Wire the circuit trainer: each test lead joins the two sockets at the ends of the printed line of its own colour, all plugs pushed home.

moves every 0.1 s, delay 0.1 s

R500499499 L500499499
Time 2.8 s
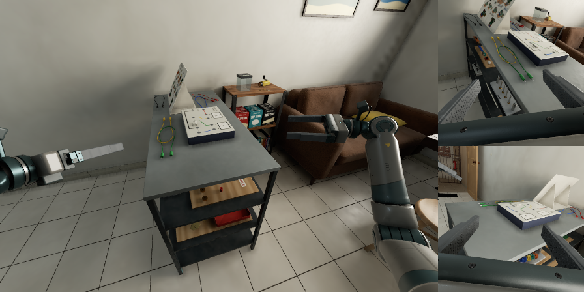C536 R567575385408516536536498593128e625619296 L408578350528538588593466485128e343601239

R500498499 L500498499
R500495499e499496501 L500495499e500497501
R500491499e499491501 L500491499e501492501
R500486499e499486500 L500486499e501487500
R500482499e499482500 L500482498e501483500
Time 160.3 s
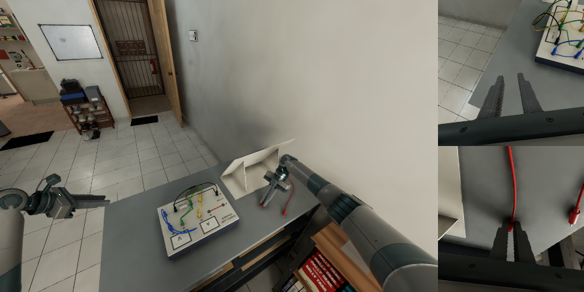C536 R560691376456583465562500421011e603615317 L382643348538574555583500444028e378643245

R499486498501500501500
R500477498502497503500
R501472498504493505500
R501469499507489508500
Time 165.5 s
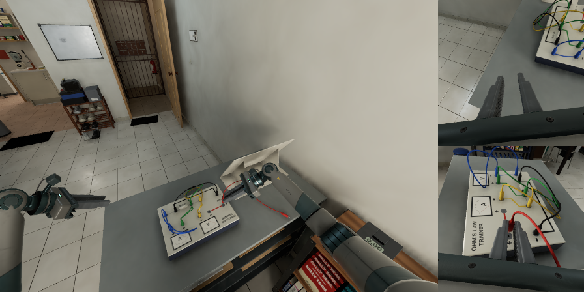C536 R506671368419556482479500598011e597634302 L382643348538574555583500444028e378643245

R501509499
R501508499
R501507499
hold
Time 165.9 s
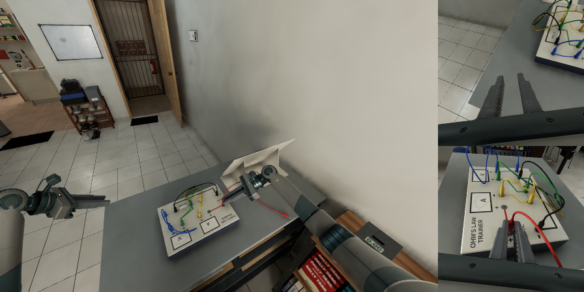C536 R506674367419555482479500598011e596635302 L382643348538574555583500444028e379643245

hold
hold
R501505499
R501509499
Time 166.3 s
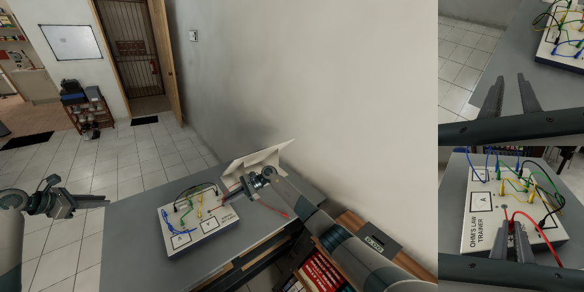C536 R506674368418555482479500598011e596635302 L382643348538574555583500444028e378643245

R501511498
R501512498
R501514498
R501516497
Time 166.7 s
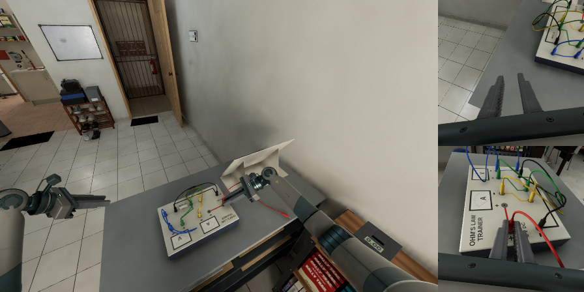C536 R506676368418554482479499598011e595636302 L382643348538574555583500444028e378643246

R501516497
hold
hold
R501506498500500498500
R501501498500500500513
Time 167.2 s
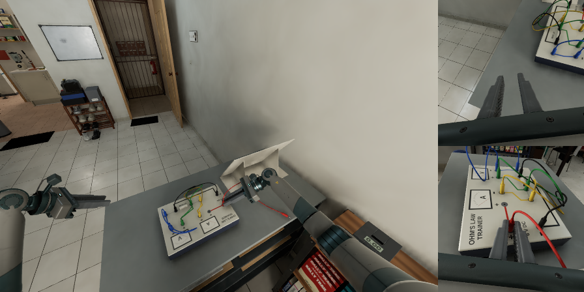C536 R506677368417553482479499598011e595636302 L382643349538574555583500444028e379643246

R501500498
hold
L500497497500500500500
hold
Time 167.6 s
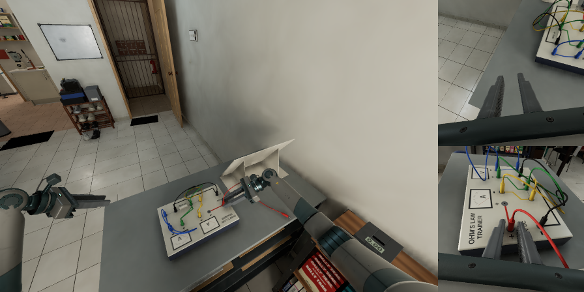C536 R506677367417553482479499598024e595636301 L382643348538574555583500444028e378643245

hold
hold
hold
hold
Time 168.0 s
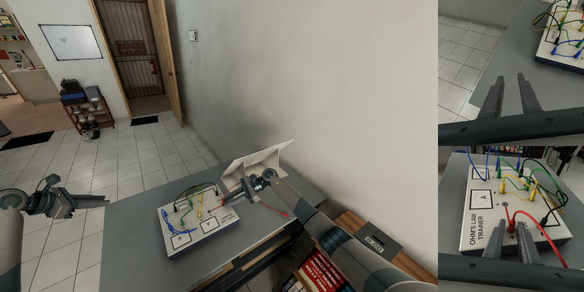C536 R506677367417553482479499598024e595636301 L382643348538574555583500444028e378643245

R506494500500500500504 L501499499
R511490501
R518486502
R522485502
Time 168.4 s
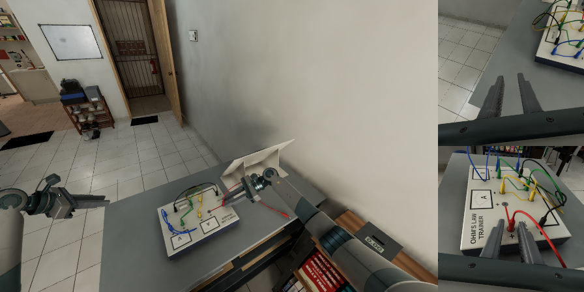C536 R507676368417553482479499598028e597636301 L382643348538574555583500444028e378643245

R526485501498500497500
R530485501496501493500
R532486500493502487500e516483510
R534488499492503483500
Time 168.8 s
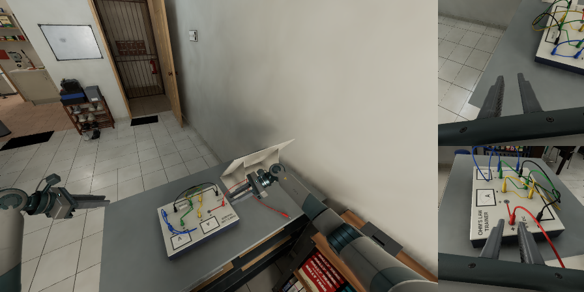C536 R517670369420557482480503598028e604630302 L382643348538574555583500444028e378643245

R534489499491504481500
R536491498491504480500
R535493497491505480500
R536495497492505480500 L501499499
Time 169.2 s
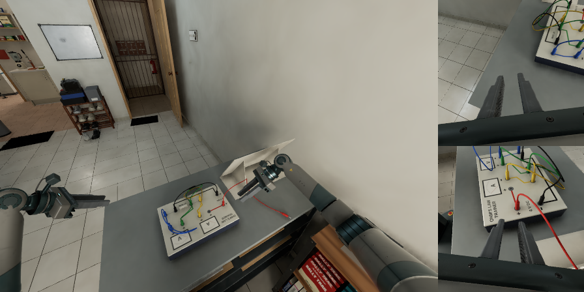C536 R528667368432570479486516598028e609625305 L382643348538574555583500444028e378643245

R536496496493506480500
R536497496494506480500
R536498495494507480500
R536499495494507480500
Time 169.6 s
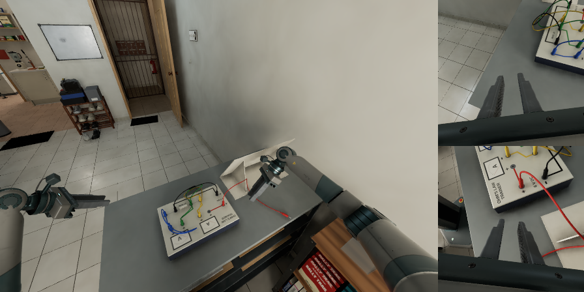C536 R542665367451584476500527596028e614616309 L382643348538574555583500444028e378643245

R536499495495508479500
R536499495496508479500
R535499495497508479500
R536499495498508480500e509480507
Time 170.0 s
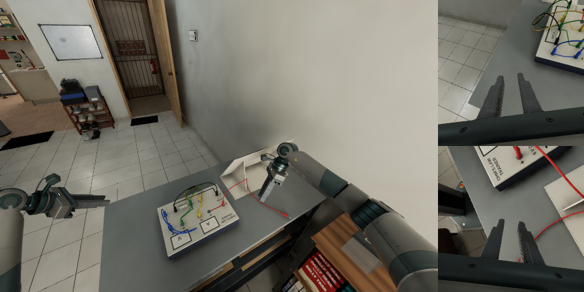C536 R553665366468591475514531594028e617612310 L382643348538574555583500444028e378643245

R536500494498508480500e510476508
R536501494499508479500e511473508
R535503494499508479500e508476508
R535505495500509479500e506479507
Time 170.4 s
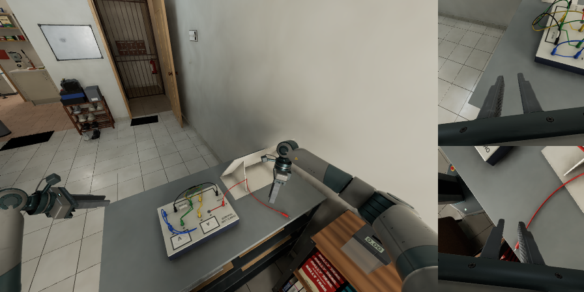C536 R565666365489596474531528591028e621604312 L382643348538574555583500444028e378643245

R534508495501509480500e504485505
R533511494502509480500e502489504
R529515494503508480500e498492506
R525517494503508480500e494496507
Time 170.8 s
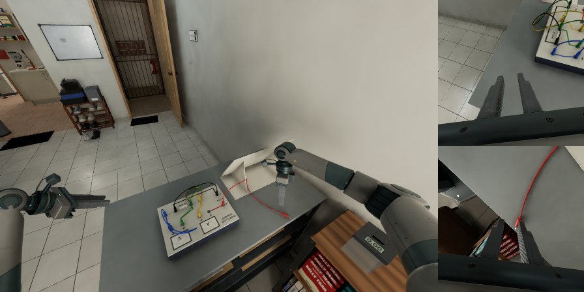C536 R577669363511596475547517587028e623598313 L382643348538574555583500444028e378643245

R518519495503507483500e490504506
R512518496503506486500e489508505
R506513497
R503506498501501496500
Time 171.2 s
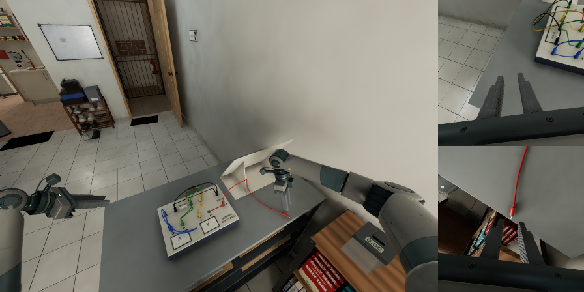C536 R584675362529593477557503582028e621598315 L382643348538574555583500444028e378643245

hold
hold
R500499499
R500501499
R500510498
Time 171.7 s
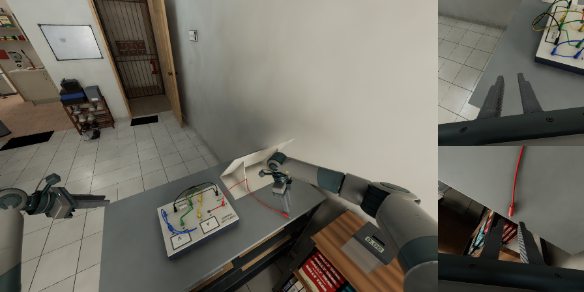C536 R585677361532592477557500582028e620599315 L382643348538574555583500444028e378643245

R501521498
R501529497
R501530498
R501525498
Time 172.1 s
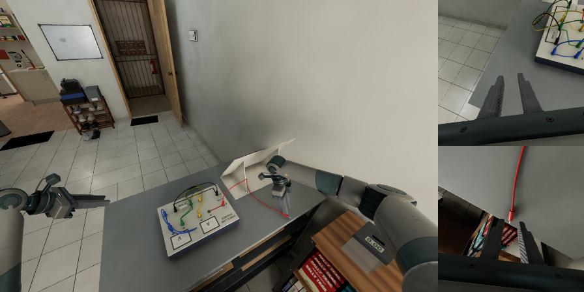C536 R585683361532592477557501582028e619601315 L382643348538574555583500444028e378643245

R500519499
R500512498
R500507499
R501504499
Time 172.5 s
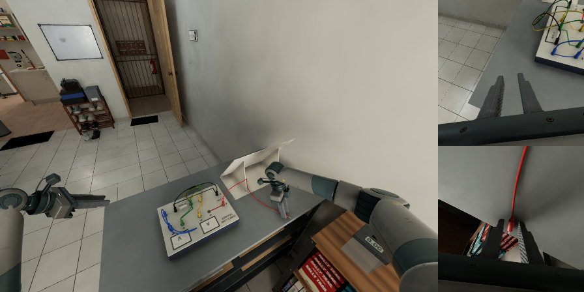C536 R585691361532592477557501582028e617605314 L382643348538574555583500444028e378643245

hold
hold
R501502499500500500472
hold
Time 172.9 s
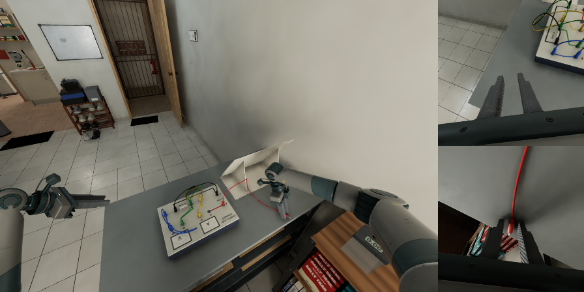C536 R585691361532592477557500582028e617605315 L382643348538574555583500444028e378643245

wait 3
R500502498
hold
hold
R500489498
R501475498500500501500
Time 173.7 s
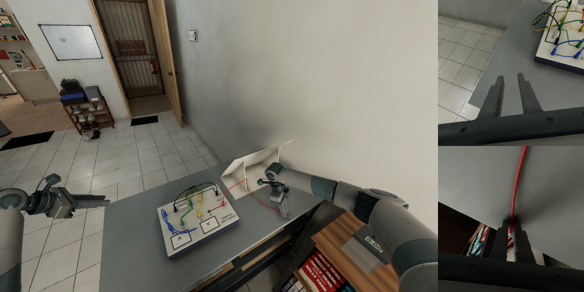C536 R586691361532592477557500582011e617605315 L382643348538574555583500444028e378643245

R501455499500499504500
R501443499500498509500
R499436498499496514500
R497435499499495519500
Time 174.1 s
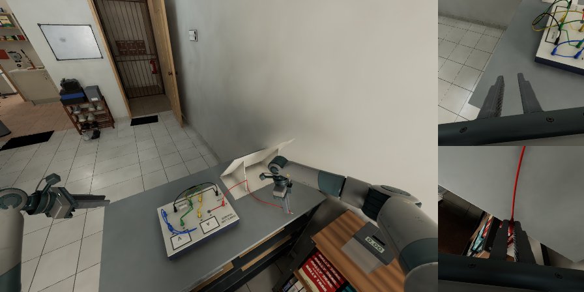C536 R585679361528593478556502583011e622599313 L382643348538574555583500444028e378643245

R489437498499494521500
R479440499500494522500
R465449498501494522500
R454459498501494522500
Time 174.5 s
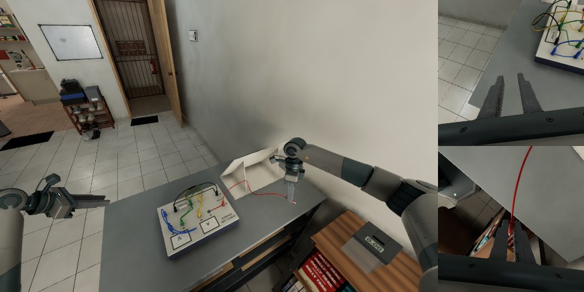C536 R582657361507598479548515586011e632590310 L382643348538574555583500444028e378643245

R444473497502494522500
R439484497503494522500
R436493497504494523500
R435497497504494523500
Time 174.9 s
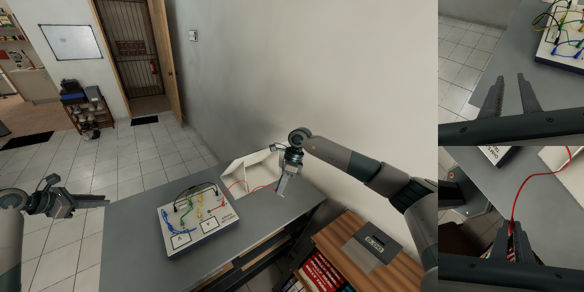C536 R564646360483597481537524590011e632589310 L382643348538574555583500444028e378643245

R436498497505494522500
R435498497506495522500
R435499497507495522500
R435499497507495522500
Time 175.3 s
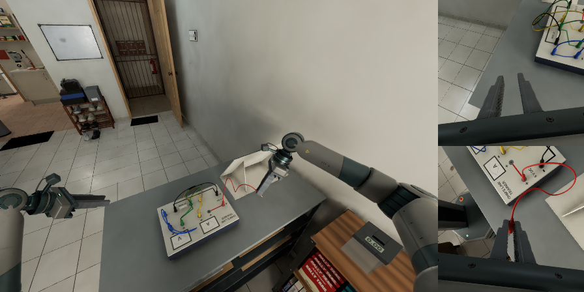C536 R538645359456589485521527594011e627598310 L382643348538574555583500444028e378643245

R436499498508495522500
R436499498508496522500
R436502497509497522500
R437506497509497521500
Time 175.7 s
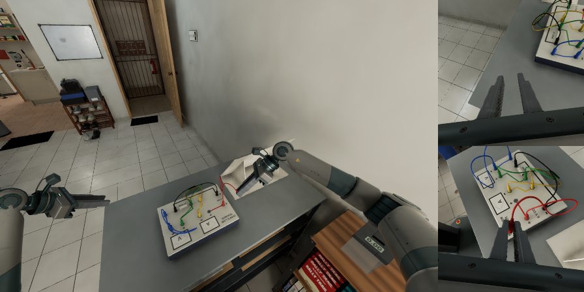C536 R518646359438578488510523597011e622606310 L382643348538574555583500444028e378643245

R440515497510498521500
R446526498510498521500
R457540498511499521500
R468549498511499520500
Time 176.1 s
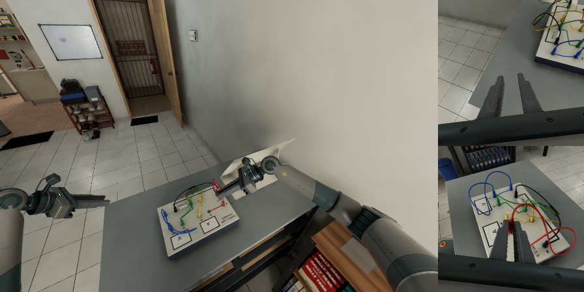C536 R497650358421560493502514599011e613620307 L382643348538574555583500444028e378643245

R482548499510500517500
R492539499508501513500
R498524499505501508500
hold
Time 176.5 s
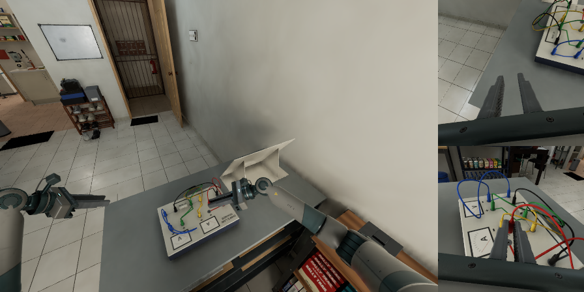C536 R488667358409541499499501600011e605637294 L382643348538574555583500444028e378643245

hold
hold
hold
R500504499500500502500
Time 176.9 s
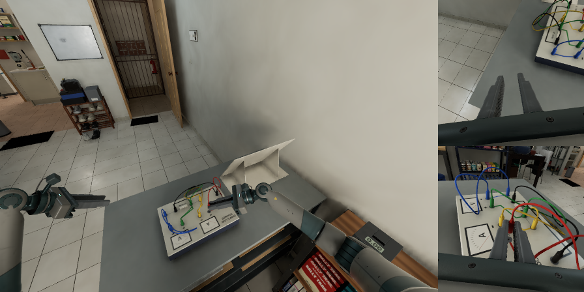C536 R488669358408539499499500600011e604637293 L382643348538574555583500444028e378643245

R499508500500499505500
R499511499
R500509500
R501508500
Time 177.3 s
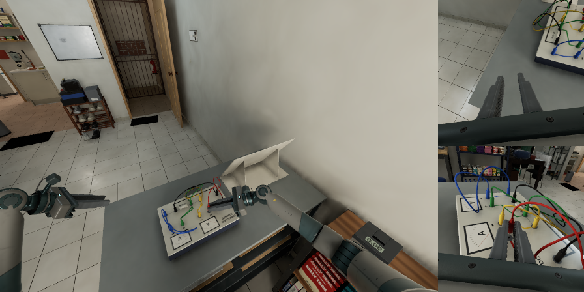C536 R487672358406535499498500600011e602640292 L382643348538574555583500444028e378643245

R501507499
hold
hold
hold
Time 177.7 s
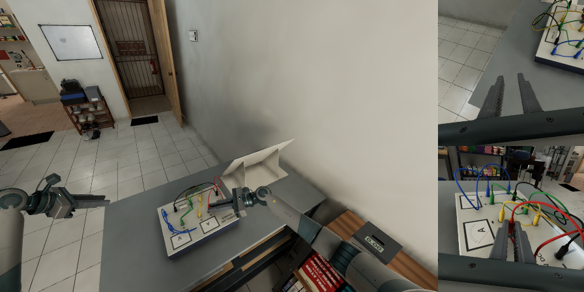C536 R488674359406535499498500600011e601640292 L382643348538574555583500444028e378643246

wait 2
R500505499
R500508498
R500511498
R501511498
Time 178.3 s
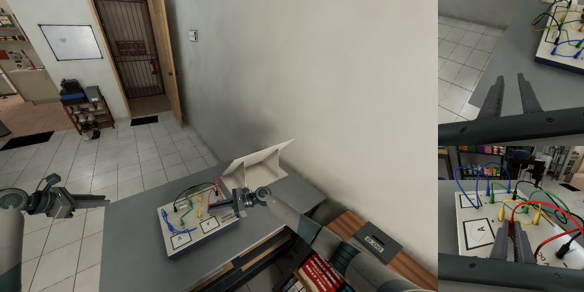C536 R488675358406535499498500600011e601641291 L382643348538574555583500444028e378643246

R501513498
R501515497
R501512497499500498500
hold
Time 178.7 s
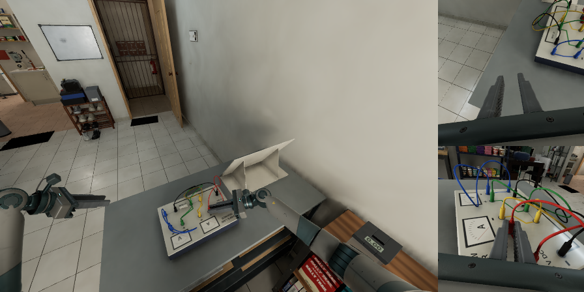C536 R488676359406533499499500600011e599642291 L382643348538574555583500444028e378643246

hold
R501506498500500498500
R500501498500500500513
R500500498
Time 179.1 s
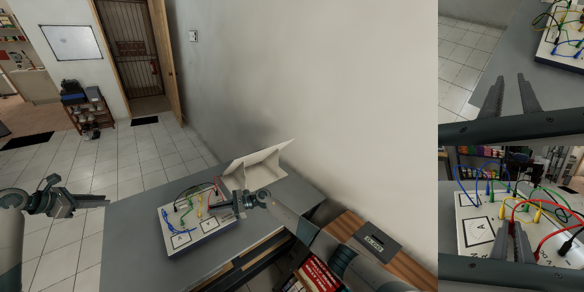C536 R488676359405532499499500600011e599642290 L382643348538574555583500444028e378643246

R500499499
hold
hold
hold
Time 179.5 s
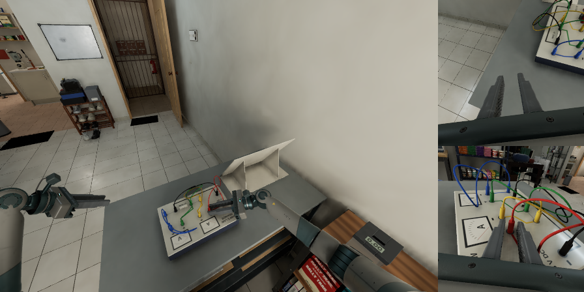C536 R487677358405532499499500600024e600642290 L382643348538574555583500444028e378643245

hold
hold
R513493499500500500504
R526485499
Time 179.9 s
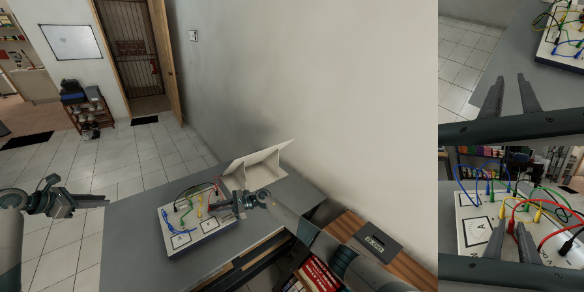C536 R488677358405532499499500600025e600642290 L382643348538574555583500444028e378643245

R535474499500500496500
R534466499500499492500
R527456499500499487500
R520449499500499483500
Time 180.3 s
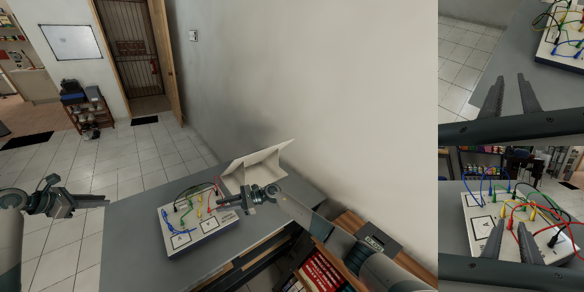C536 R498668358408538499499500600028e609637290 L382643348538574555583500444028e378643245

R516445499500500481500
R517445499500500480500
R518447499500500480500
R519450499500500481500
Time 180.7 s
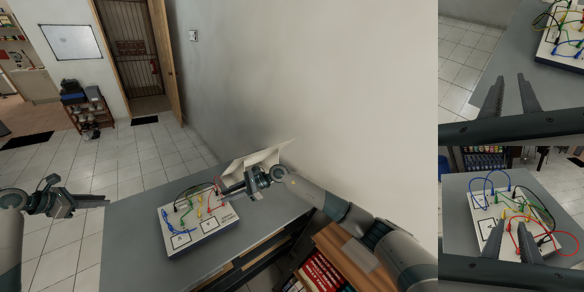C536 R505647358421561499499500600028e621616302 L382643348538574555583500444028e378643245

R518456499500500483500
R516463500500500486500
R511476499
R505488499500499496500
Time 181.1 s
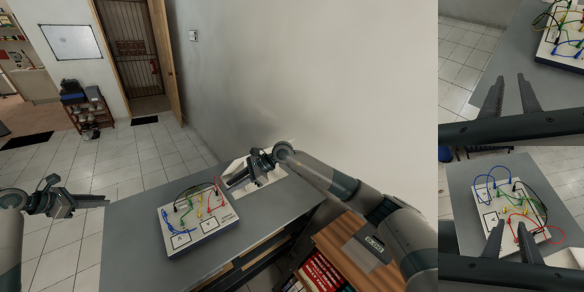C536 R510634358432573500499500600028e623606309 L382643348538574555583500444028e378643245

hold
hold
hold
hold
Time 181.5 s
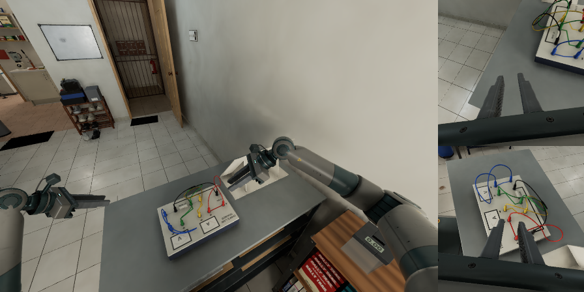C536 R511633358433575499498500600028e623604311 L382643348538574555583500444028e378643245

hold
hold
hold
hold
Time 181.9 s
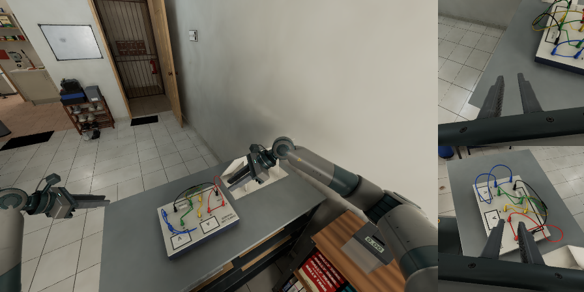C536 R511633358433575499498500600028e623604311 L382643348538574555583500444028e378643245

hold
hold
hold
hold
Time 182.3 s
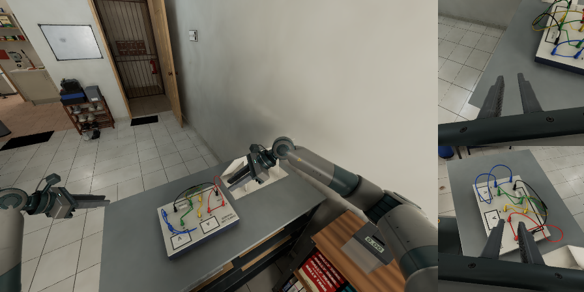C536 R511633358433575499498500600028e623604311 L382643348538574555583500444028e378643245

done
